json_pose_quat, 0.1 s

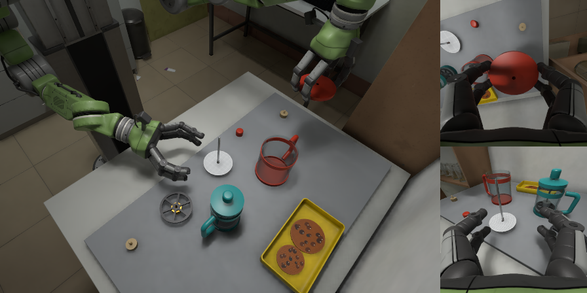R 543 -54 81, 84 47 -25, 49 -87 0, 89, tips 18 -53 147, 18 52 147, -18 53 146, -18 -53 147. L 673 232 215, 0 0 -100, 26 97 0, 74, tips 18 46 147, 18 -44 147, -18 -46 146, -18 45 147. Base. Camera 825 -265 600, -39 44 -81, 71 70 4
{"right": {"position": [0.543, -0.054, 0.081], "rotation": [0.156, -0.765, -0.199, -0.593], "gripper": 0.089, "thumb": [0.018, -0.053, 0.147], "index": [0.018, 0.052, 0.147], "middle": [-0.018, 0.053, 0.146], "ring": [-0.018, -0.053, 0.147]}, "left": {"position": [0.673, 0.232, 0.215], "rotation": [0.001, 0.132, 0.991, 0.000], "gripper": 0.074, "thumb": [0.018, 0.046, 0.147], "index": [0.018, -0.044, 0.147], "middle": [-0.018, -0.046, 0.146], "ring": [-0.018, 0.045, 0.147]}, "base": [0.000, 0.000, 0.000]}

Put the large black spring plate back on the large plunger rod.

{"right": {"position": [0.560, -0.092, 0.080], "rotation": [0.118, -0.774, -0.150, -0.604], "thumb": [0.018, -0.052, 0.147]}, "left": {"position": [0.673, 0.233, 0.214], "gripper": 0.059, "thumb": [0.018, 0.039, 0.147], "index": [0.020, -0.034, 0.146], "middle": [-0.016, -0.034, 0.145], "ring": [-0.016, 0.033, 0.146]}}
